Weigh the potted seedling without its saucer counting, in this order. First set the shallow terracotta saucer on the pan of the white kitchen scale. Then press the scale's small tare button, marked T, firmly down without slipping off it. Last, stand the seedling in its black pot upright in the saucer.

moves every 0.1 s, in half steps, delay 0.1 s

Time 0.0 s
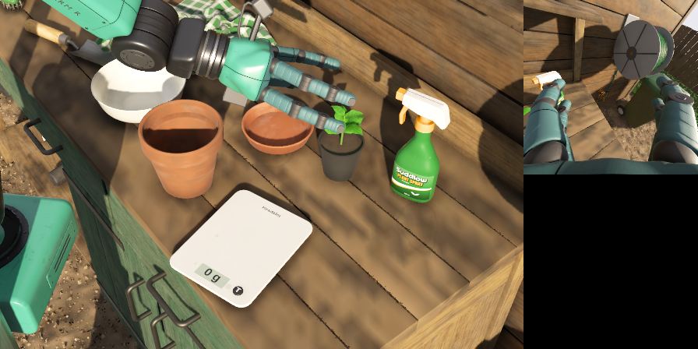C545 R523640431594532492503467406126t518426647i518574647m482574647r482426647e412568418

hold
Rt500498499i500503499m500503499r500497499
Rt500490495i500510495m500510495r500490495
Rt500481488i500520489m500520489r500480489
Rt500476483i500524484m500524484r500476484
Rt500481485i500520486m500520486r500480486
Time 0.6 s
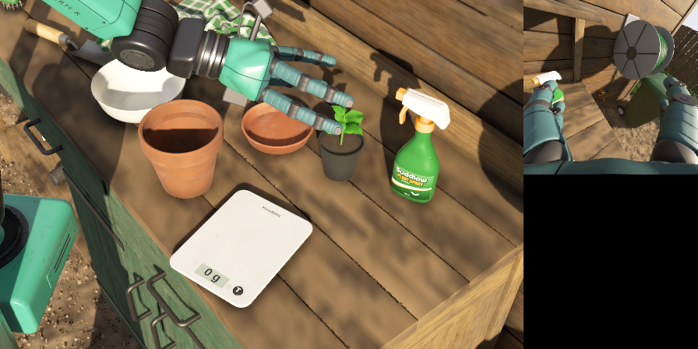C545 R523640431594532492503467406126t518413639i518586641m482586641r482414641e412568418

Rt500490491
hold
Ri500502498m500502498r500498498
hold
R498502509501498502500
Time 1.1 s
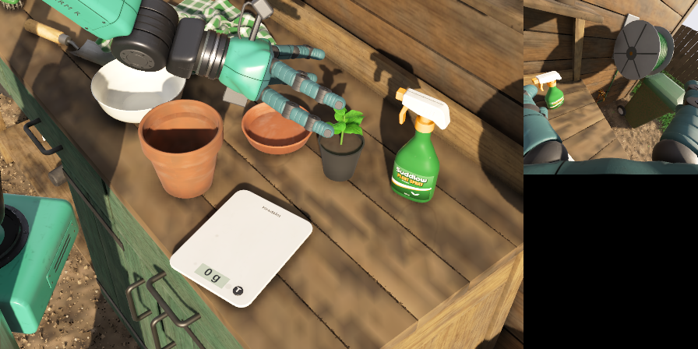C545 R523640431594532492503467406126t518399627i518602629m482602629r482398629e412568418

R496504520504496505500
R490508543507494510500
R483514570511492516500
R479524590515488521500
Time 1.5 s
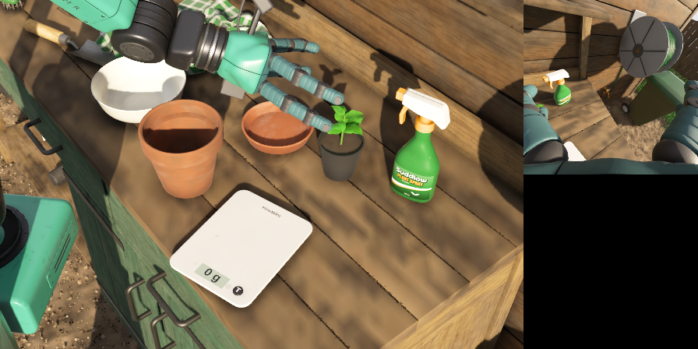C545 R521642440592539497509472405126t518399627i518602629m482602629r482399629e411568419

R479534596516488525500
R479544598514490527500
R479552598512490528500
R480558592512492526500
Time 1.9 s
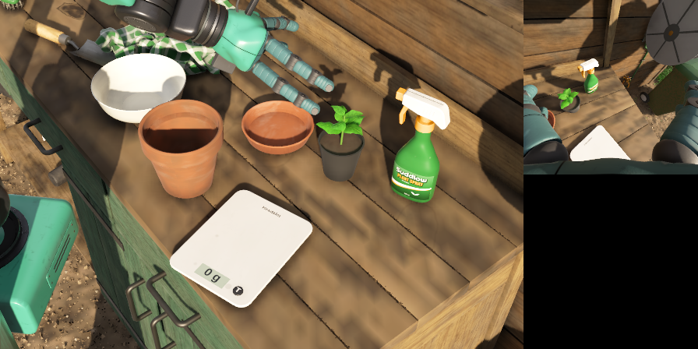C545 R517652461583555509520485403126t518399627i518601629m482601629r482399629e415569424

R478564588510494526500
R480568587508496527500
R482568587506498527500
R484570584506500527500
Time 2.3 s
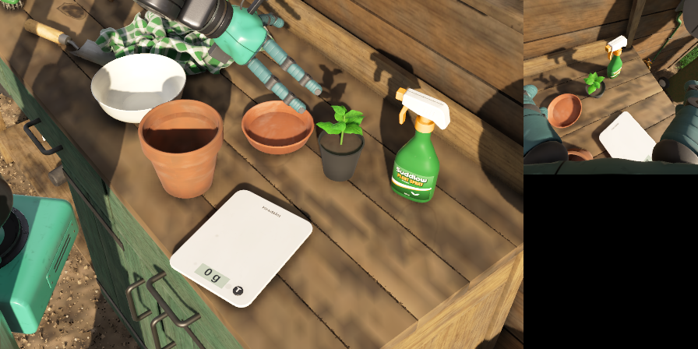C545 R512666480571569514525495403126t518399627i518601629m482601629r482399629e424573435

R483572582504500528500
R482574580502502527500
R482578579500506527500
R483580576500508527500
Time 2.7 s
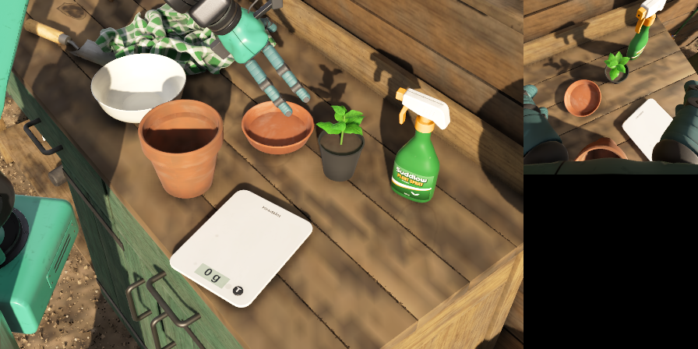C545 R509680496558580515524501403126t518399627i518601629m482601629r482399629e431579445

R485584574497508526500
R485586569496508522500
R485588567496508520500
R486586565496508520500
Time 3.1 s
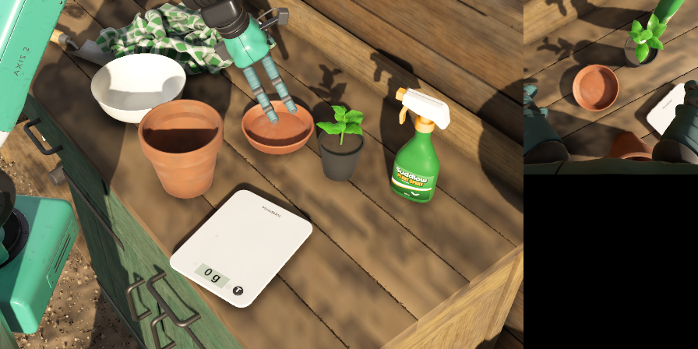C545 R505699511544589509517502401126t518399627i518601629m482601629r482399629e440591461

R489582560495508518500
R490564545497506511500
R492542530498504507500
R496520516499502504500
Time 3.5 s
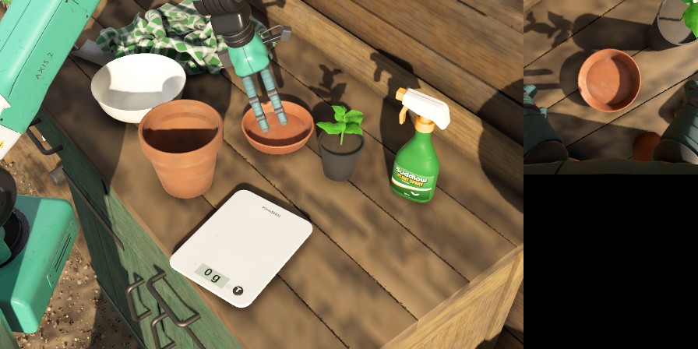C545 R502715523534594504511500401126t518399627i518601629m482601629r482399629e446607475

R499508504
hold
hold
hold
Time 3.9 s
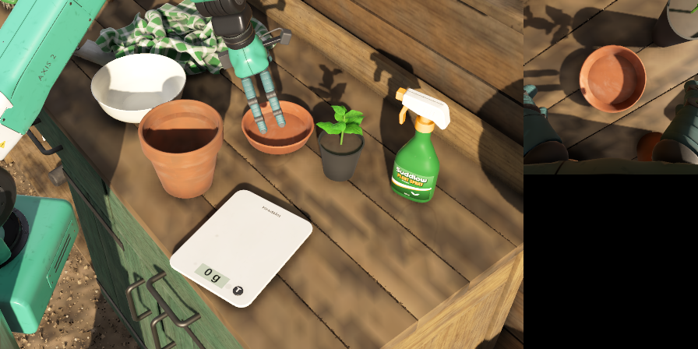C545 R502716523533594504511500401126t518399627i518601629m482601629r482399629e446608476

hold
R504510501t500507506i500494504m500494504r500506504
R508524500500502500500t500511509
R514542498i500494504m500494504r500506504
R518554497500504500500t500505504i500495503m500495503r500505503
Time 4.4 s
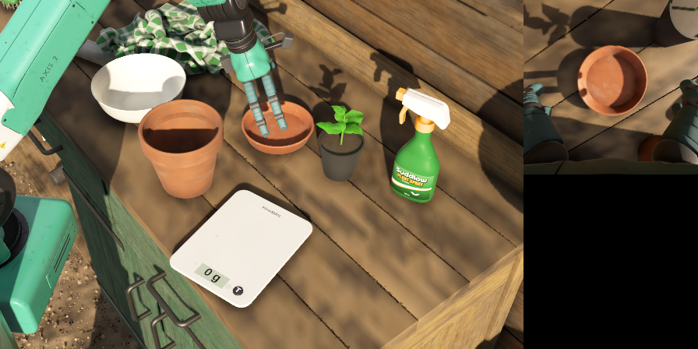C545 R503719523533594503510500401126t518406634i518597632m482597632r482403632e447609476

R514554498i500495503m500495503r500505503
R510544499
R506538500t500503501
R504536499t500507504i500492505m500492505r500508505
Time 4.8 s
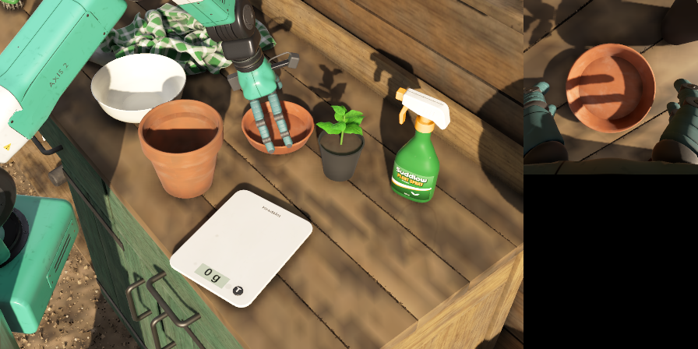C545 R506731523533594503509500400126t518410636i518592635m482592635r482408635e452618480

R502532501t500500499i500499501m500499501r500501501
R502526501
R502514499
hold
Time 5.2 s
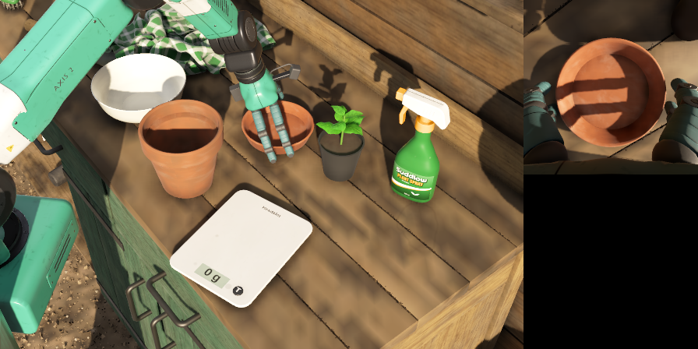C545 R507736523533594503509500400126t518410636i518590637m482590637r482410637e453622481

Rt500499500
Ri500500499m500500499r500500499
Rt500504503i500492505m500492505r500508505
Rt500511508i500486509m500486509r500514509
Rt500511508i500488508m500488508r500512508
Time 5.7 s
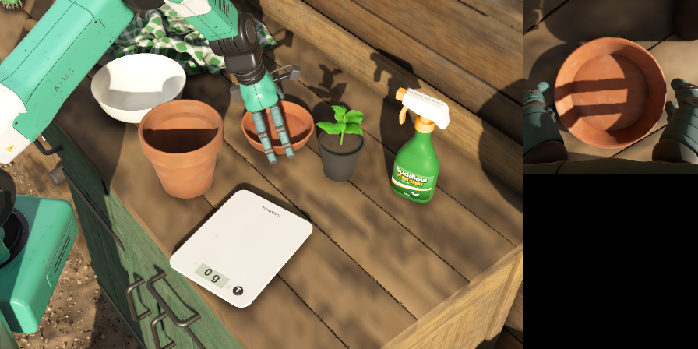C545 R507736523533594503509500400126t518413638i518585640m482585640r482415640e453622481

Rt500510507i500488507m500488507r500505503
Rt500510505i500500499m500500499r500498499
Rt500504501i500488504m500487505r500514506
Rt500519506i500465509m500464509r500539511
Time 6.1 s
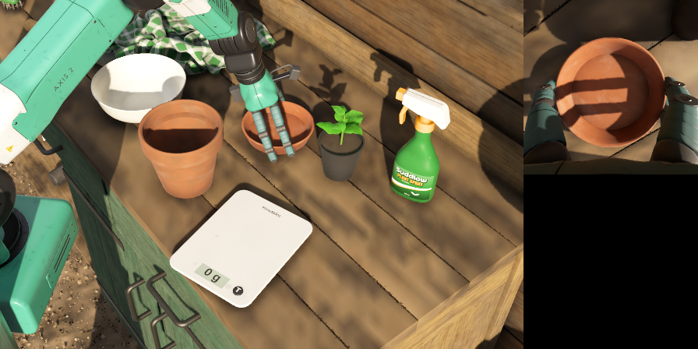C545 R507736523533594503509500400126t519420644i518580643m482581642r482416641e453622481

Rt500534507i500440507m500441508r500561509
Rt500538507i500436504m500438505r500564506
Rt500538507i500437504r500561506
Rm500443504r500558505
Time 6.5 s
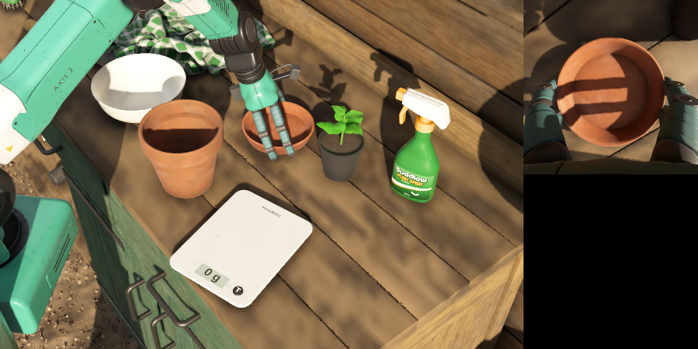C545 R507736522532595503509500400126t519422644i518577644m482574644r482425643e453622481

Rr500556506
R501504502
R501494502
R501482502
R500458500t499539507m500446505
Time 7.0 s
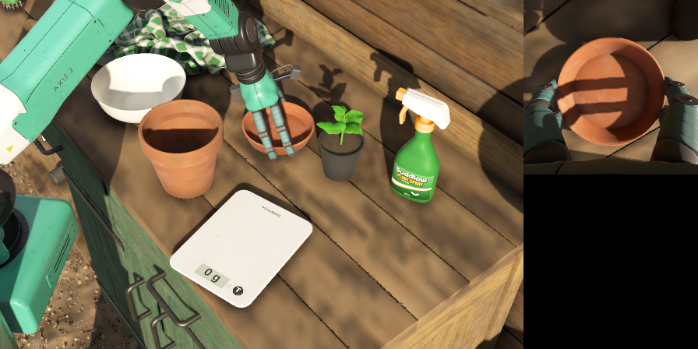C545 R507736522532595503509500400126t519422644i518577644m482572644r482425643e453621480

R499434496
R497416489500502500500
R495402483
R495404483500502500500
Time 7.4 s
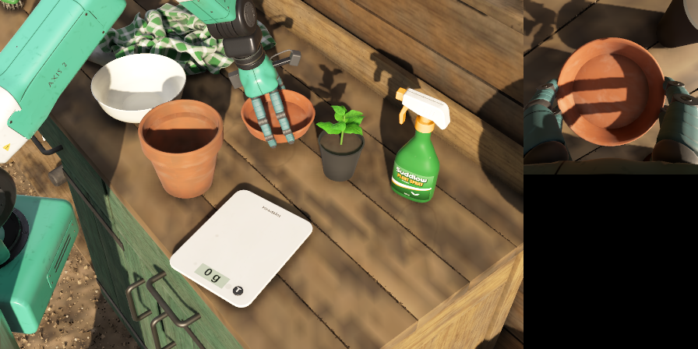C545 R507722521532595503508500400126t519422644i518577644m482572644r482425643e449610475

R495416485
R497444489500502500500
R500462494
R499482496
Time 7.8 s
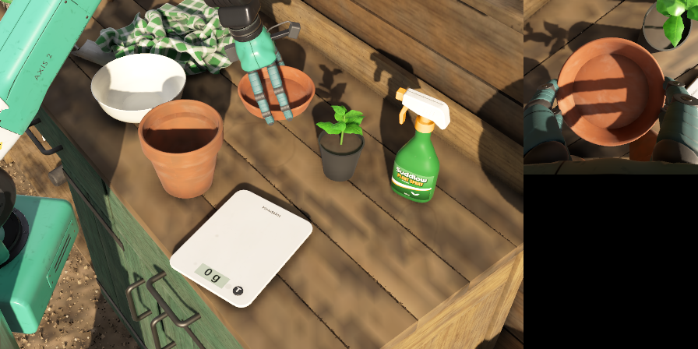C545 R506708518532595502507500400126t519422644i518577644m482572644r482425643e446602470

hold
Ri501436504m501446505r501555506
hold
R499494498
R499484496
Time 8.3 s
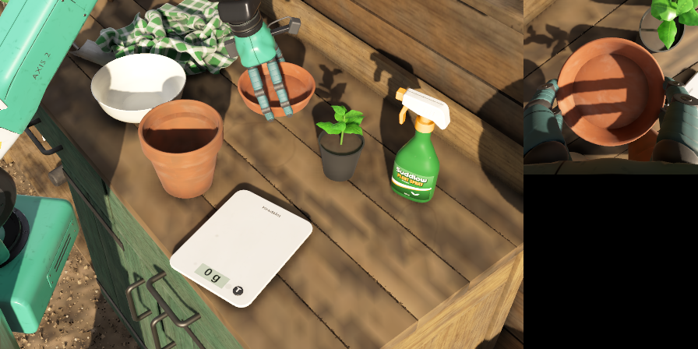C545 R506706518532595502507500400126t519422644i518577644m482572644r482425643e446602470

R497468490500502500500
R494444481500504500500
R493424471500506500500
R490416453500508500500
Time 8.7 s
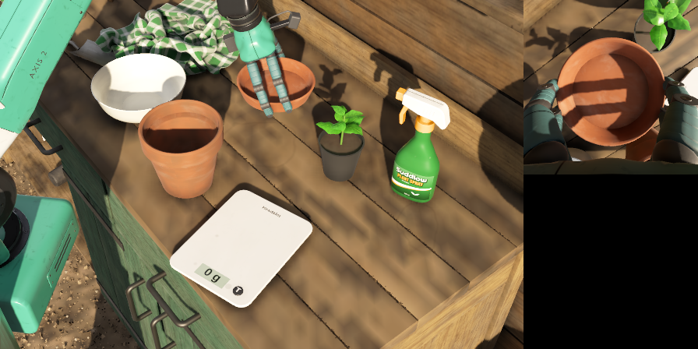C545 R506701516532595502506500400126t519422644i518577644m482572644r482425643e444599467

R486422433500510500500i501436504m501447505r501555506
R483446415500514500500i501436504m501447505r501555506
R481472401500516500500i501436504m501447505r501555506
R479496396500518500500t498539507i501435504m501447505r501555506
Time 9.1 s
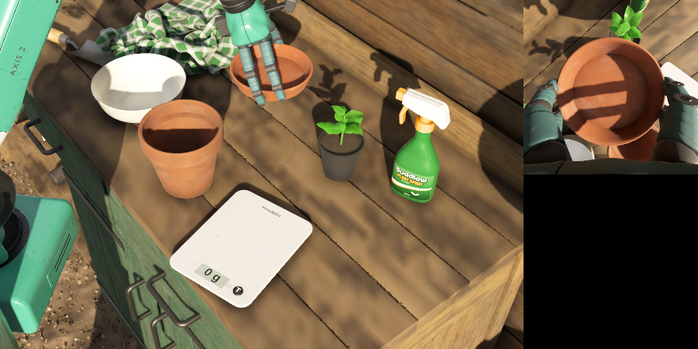C545 R503686503533595500498500400126t519422644i518577644m482572644r482425643e438587456

R479506396498520501500i501435504m501447505r501555506
R479510396498520501500i501435504m501447505r501555506
R480512398500520500500t499538507i501435503m501447505r501555506
R480518399500522500500i501435503m501447505r501555506
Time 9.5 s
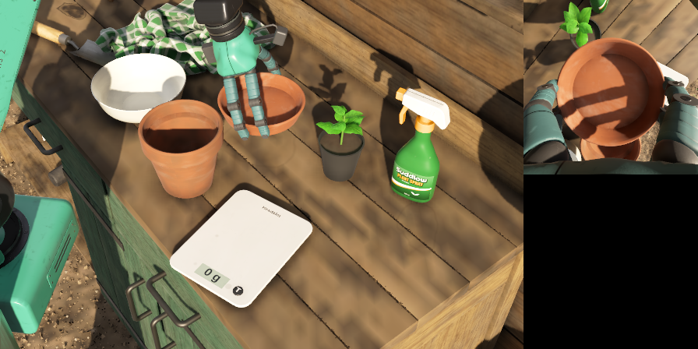C545 R498688478532595495483500402126t519421644i518577644m482572644r482425643e433579443

R479528402498522501500i501435503m501447505r501555506
R482548412498522501500i501435503m501447505r501555506
R484564427498518501500t499539507i501435503m501447505r501555506
R491580448498514499500i501435503m501447505r501555506
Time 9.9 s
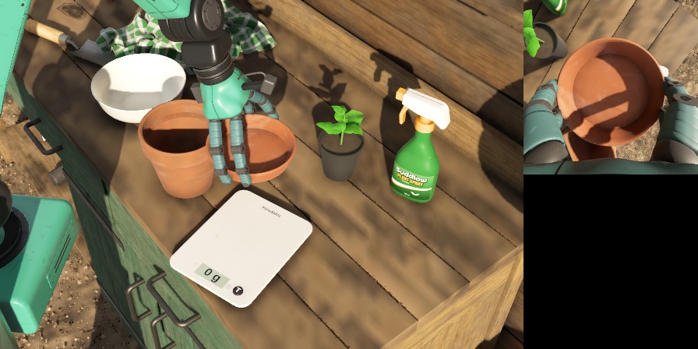C545 R494695459531595490469500405126t519421644i518577644m482572644r482425643e434578438

R493590464499512498500i501435503m501447505r501555506
R494588479500508500500i501435503m501447505r501555506
R493582485500506500500i501435503m501447505r501555506
R495570491i501435503m501447505r501555506
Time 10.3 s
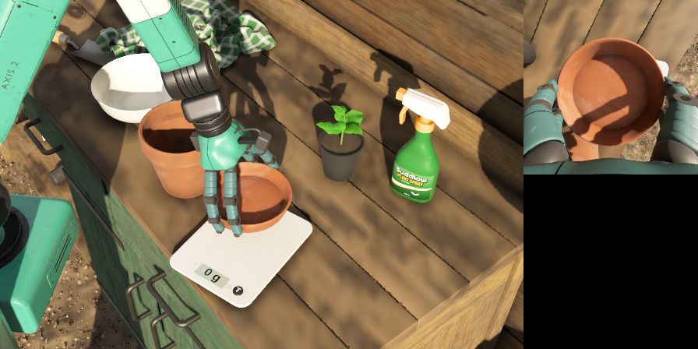C545 R493716450530595487460500408126t519421644i518577644m482572644r482425643e450588444

R496562495500502500500i501435503m501447505r501555506
R498546499i501435503m501447505r501555506
R500532500i501435503m501447505r501555506
R500520500i501435503m502447505r501554506
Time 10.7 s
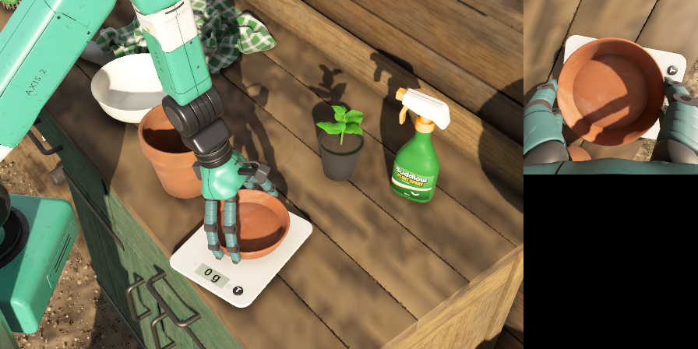C545 R492728450529595487459500409126t519421644i518577644m482572644r482425643e457595448

R498512501i501435503m502447505r502554506
R498504501i502435503m502447505r502554506
Ri502435503m502448505r502554506
Ri502434503m502448505r502554506
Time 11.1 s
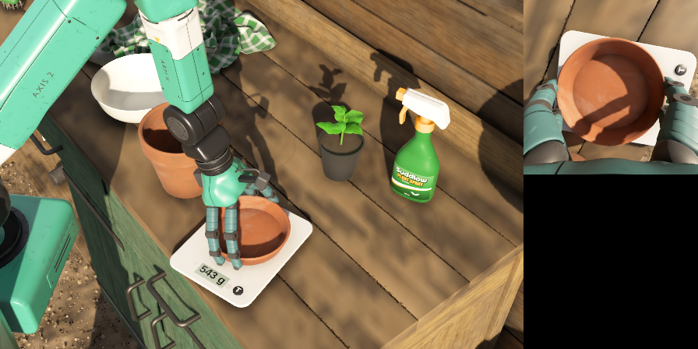C545 R492731450530595487459500409126t519421644i518577644m482572644r482425643e459598449

R499500498i502434503m502448505r502554506
Ri502434503m502448505r502554506
R499504498t499531507i501447506m501458506r501544507
Rt499511504i500480506m500484505r500516506
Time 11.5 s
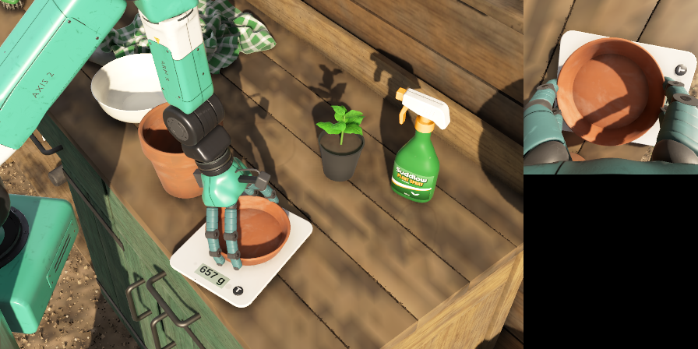C545 R492731450530595487459500409126t519421644i518577644m482572644r482425643e459598449

Rt500499500i500501500m500500501r500500501
Rt500497500i500503498m500502501r500498501
Rt500496499i500505497m500503501r500499501
Rt500490492i500517489m500514493r500489494
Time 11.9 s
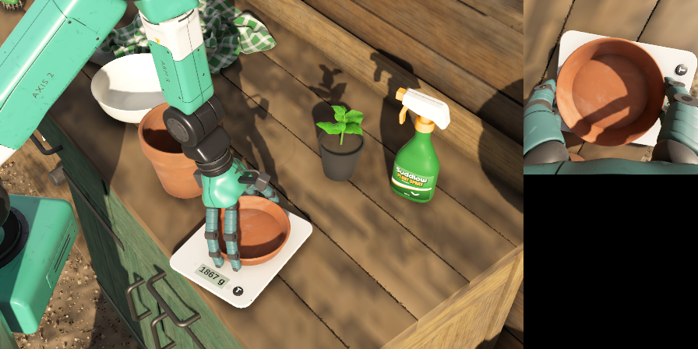C545 R492731450530595487459501409126t519417643i518580643m482578643r482418641e459598449

Rt500487489i500522485m500516490r500488491
Rt500493493i500514491m500515489r500488491
Rt500499499i500501499m500505496r500496497
Ri500493504m500499500r500501501
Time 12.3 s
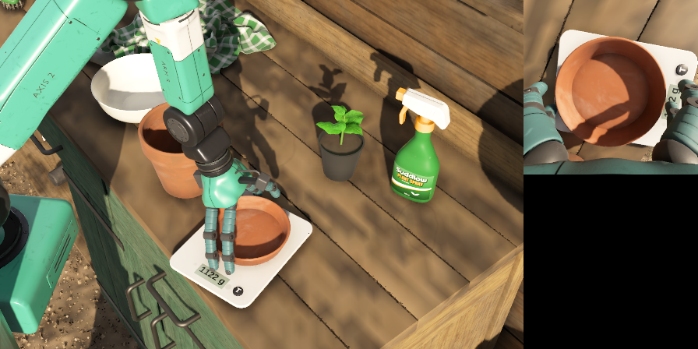C545 R492732450530595487459500409126t519406634i518597632m482593635r482408635e459598449

Rt500502502m500496502r500503502
Rm500497502
hold
R500488500
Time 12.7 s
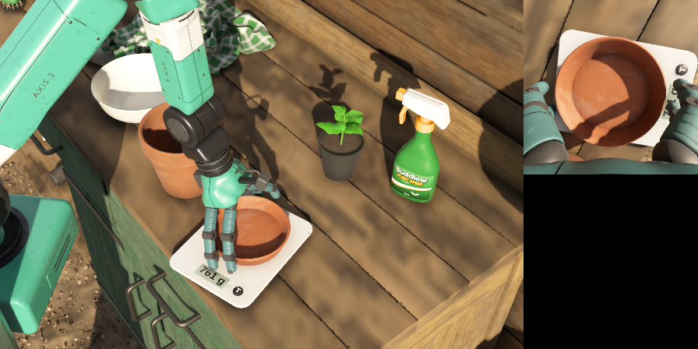C545 R492732450530595487459500409126t519409636i518591636m482591635r482409635e459598449

R500474500
R498456492500504500500
R497444482502508499500
R496450474506520498500
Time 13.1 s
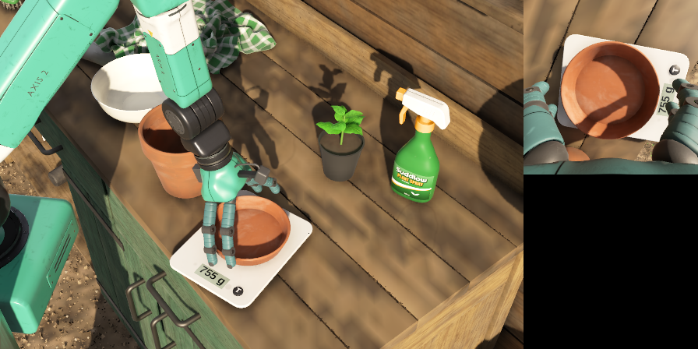C545 R492726449530595486458500409126t519409636i518590636m482591636r482409636e456594447

R495468468507530496500
R495482464509536495500
R495486462509538495500
R494488458509538495500
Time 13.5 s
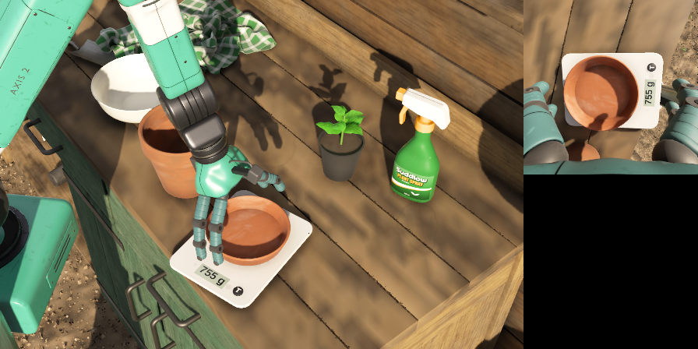C545 R491718443530594486441506419126t519409636i518590636m482591636r482409636e451588440

R494488458509536495500
R494490458507536496500
R494488460507538496500
R494490460509538495500
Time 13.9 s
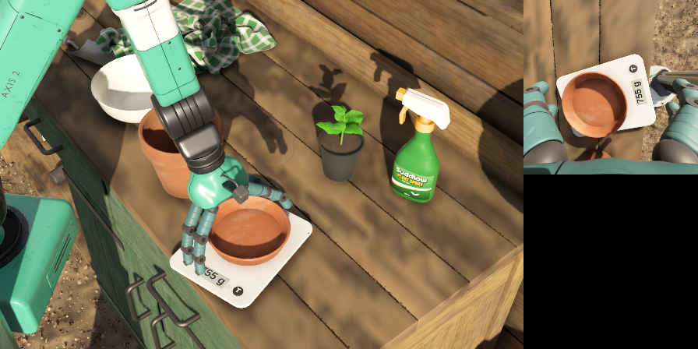C545 R490716434529594484422513439126t519409636i518590636m482591636r482409636e449585434

R494490458509538495500
R495490462507534496500
R494490466507532496500
R494492475505524496500
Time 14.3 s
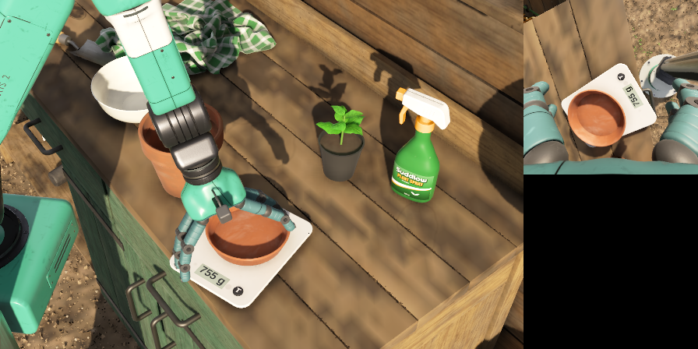C545 R489713425527595482409519463126t519409636i518590636m482591636r482409636e448583429

R497494482501516498500
R500498492
R500500500500502500500
hold
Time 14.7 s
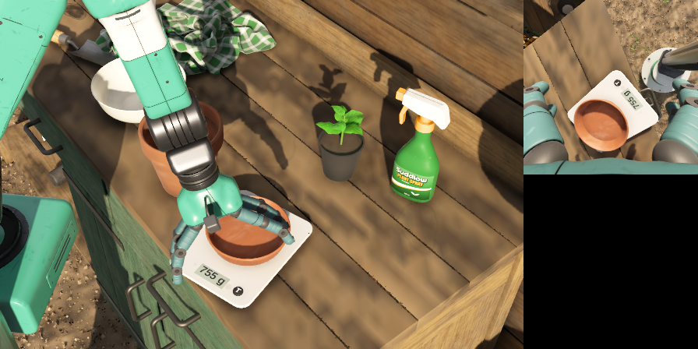C545 R488712421527594481405522476126t519409636i518590636m482591636r482409636e447582426

R500500500
Rt500501500r500501501
Rt500516510i500494505m500493505r500507505
Rt500548520i500466517m500467517r500534517
Rt500580517i500445521m500441520r500558520
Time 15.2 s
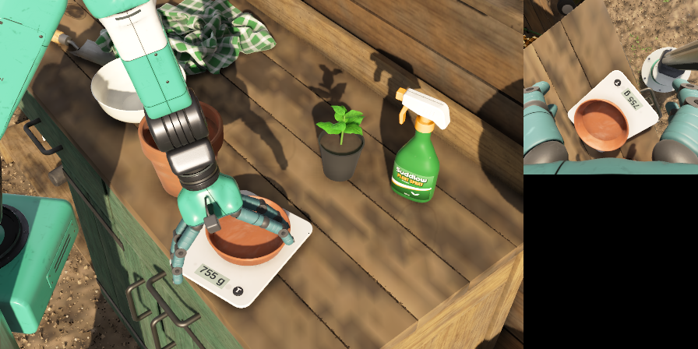C545 R488712421527594481405522476126t519417641i518588638m482588638r482412638e447582426

Rt500599497i500429515m500429515r500571515
Rt500586478i500448506m500448506r500551506
Rt500555475i500470500
Rt499524485i500496500m500491499r500508500
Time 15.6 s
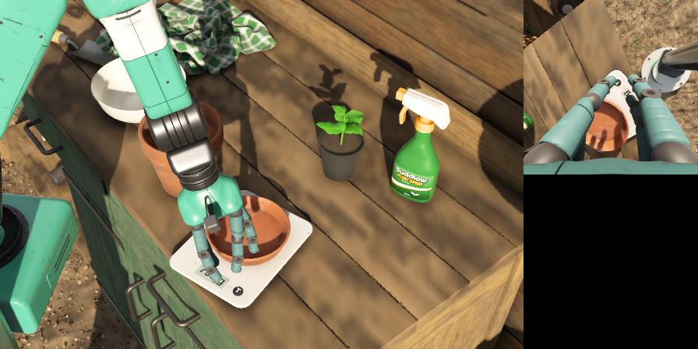C545 R488712421527594481405522476000t519519646i518528657m482520657r482479657e447582426

Rt498512492i500484497m500494498r500505498
Rt492498499i500476486m500492487r500509487
Rt487483504i500475468m500492469r500511468
Rt485478502i500479457m500500458r500502456
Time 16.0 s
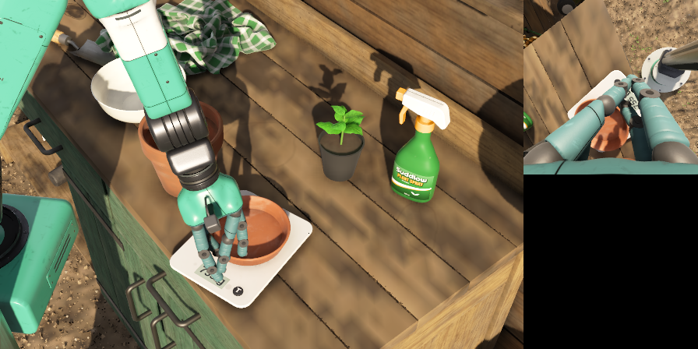C545 R488712421527594481405522476000t517522645i518529656m482510654r482489654e447582426

Rt488478503i500487460m500501465r500496464
Rt495490500i500499476m500504482r500497481
Rt497496499m500503493r500497496
Rt499500499i500502497m500503497r500498497
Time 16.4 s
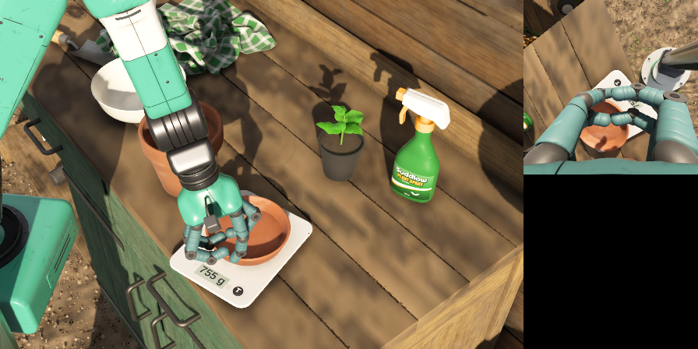C545 R488712421527594481405522476000t501499647i518510612m482508612r482491611e447582426

R500502500i500501498m500502497
R502510499t500501500
R502522499i500500499
R502540501
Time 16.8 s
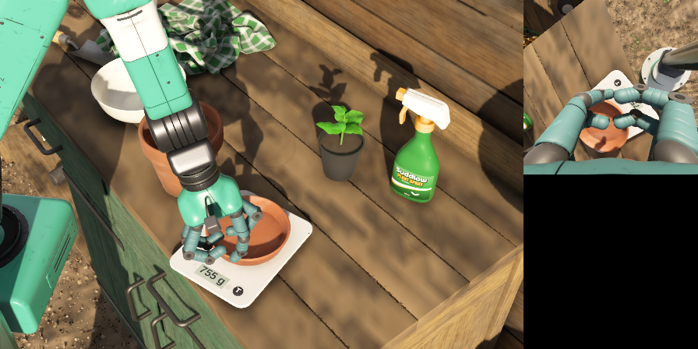C545 R488713421527594481405522476000t500499646i518512609m482511609r482490608e448582427

R501554502i500499499
R502558501
R502554499
R502542499
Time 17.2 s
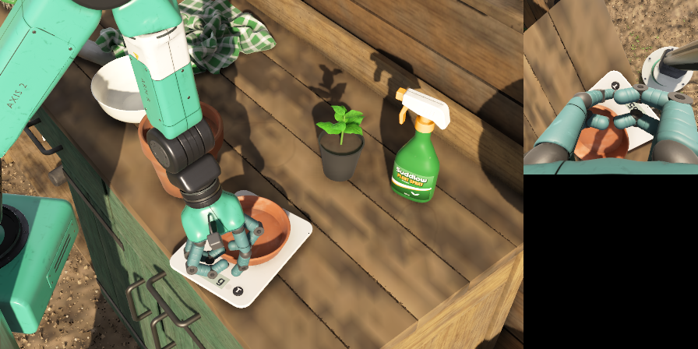C545 R488723421527595481405522476000t500499646i518511608m482511609r482489608e458590429

R500526500
R500518500
R500518500
R500518500
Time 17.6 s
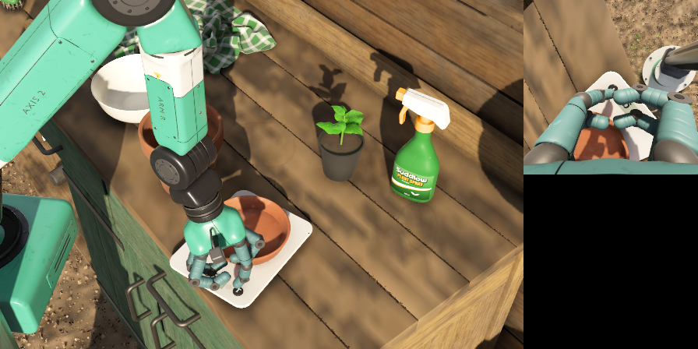C545 R488731421527594481405522476000t500499646i518511608m482511609r482489608e465597431

R500516500
Rt500500501
R498510501t500501501
hold
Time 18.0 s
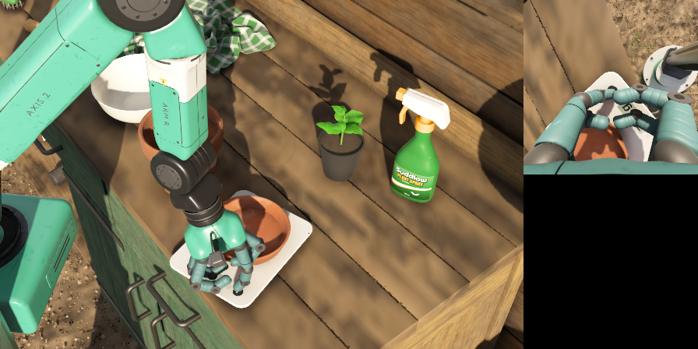C545 R489732421528594481406523476000t500501646i518511608m482511609r482489608e466598432

Rt500500501
hold
R498502499
R498488499t499499501
R500468500
R500448500
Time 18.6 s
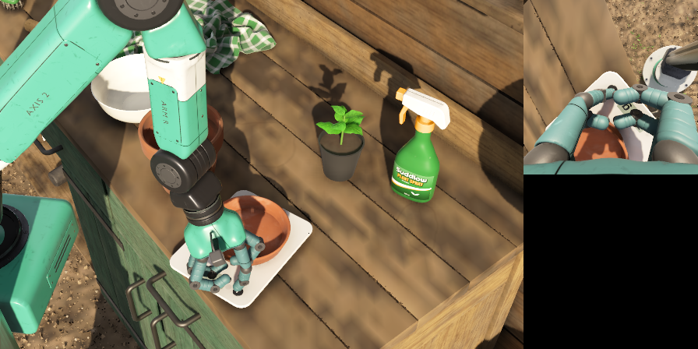C545 R488730421527594481405522476000t500500647i518511608m482511609r482489608e463595431

R499434498
R499430498
R500444500
R501462502
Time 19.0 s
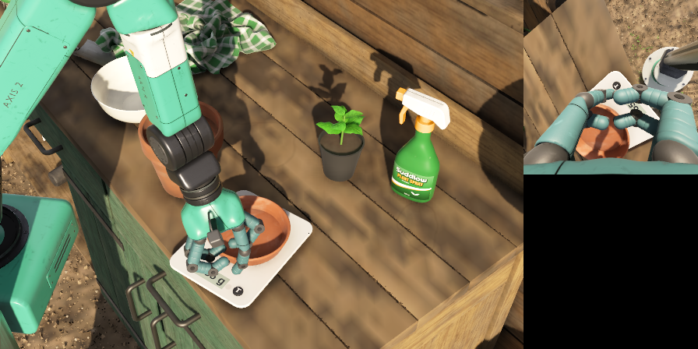C545 R488718421527594481405522476000t500500647i518511608m482511609r482489608e453586428

R501480502
hold
hold
hold
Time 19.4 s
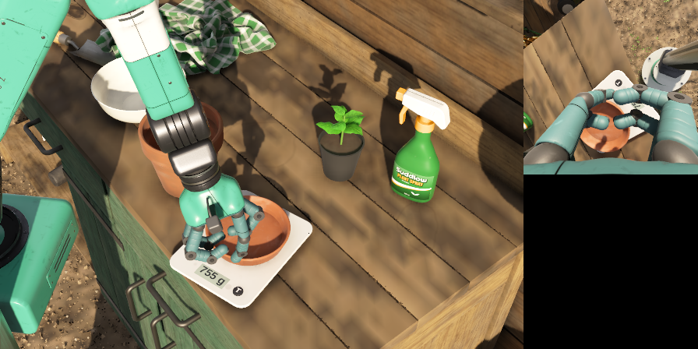C545 R488713421527594481405522476000t500500647i518511608m482511609r482489608e448582427

hold
hold
hold
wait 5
R504496507500496500500
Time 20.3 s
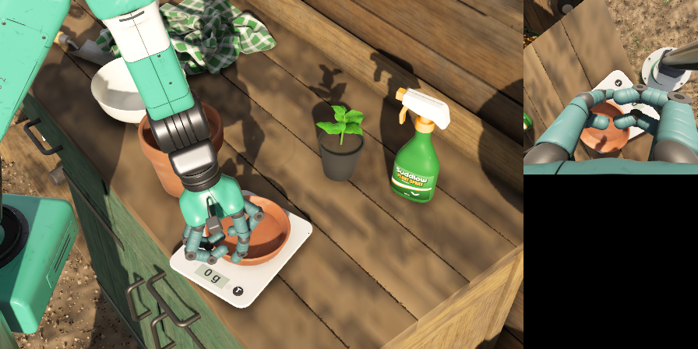C545 R488713421527594481405522476000t500500647i518511608m482511609r482489608e448582427

R509492516498490501500
R516484531496482501500
R521478544496476501500
R529472556496470501500
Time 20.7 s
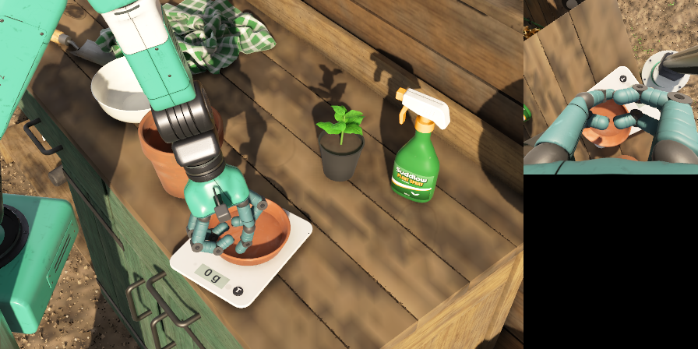C545 R491710426528594482408521467000t500500647i518511608m482511609r482489608e446582428

R534470563494466502500
R535470567492464502500
R535472569494464502500
R535476569494464502500
